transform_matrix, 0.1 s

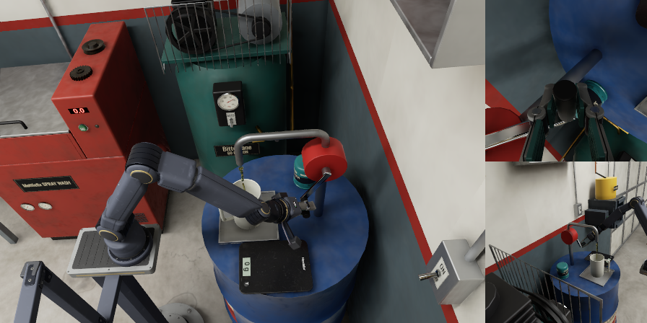R 643 60 172, 61 45 -65, -73 1 -68, 21. Camera 535 -539 1073, -6 66 -75, 100 -1 -9
matrix: 0.300 -0.735 0.609 0.643 -0.893 0.008 0.450 0.060 -0.335 -0.678 -0.654 0.172; gripper: 0.021

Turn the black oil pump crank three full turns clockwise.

matrix: 0.334 -0.677 0.656 0.594 -0.887 0.009 0.461 0.060 -0.318 -0.736 -0.598 0.232; gripper: 0.014
